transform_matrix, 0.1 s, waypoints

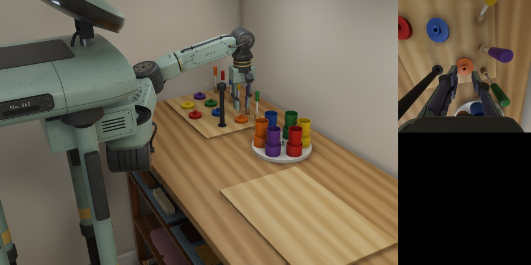R 745 298 81, 0 0 -100, 98 -18 0, 30. Base. Camera -38 -1025 747, 37 81 -45, 90 -43 -3
matrix: 0.176 0.984 0.002 0.745 0.984 -0.176 0.002 0.298 0.002 0.001 -1.000 0.081; gripper: 0.030
base: 0.000 0.000 0.000

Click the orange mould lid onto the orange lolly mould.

matrix: 0.167 0.986 0.006 0.744 0.986 -0.167 0.001 0.298 0.001 0.005 -1.000 0.079
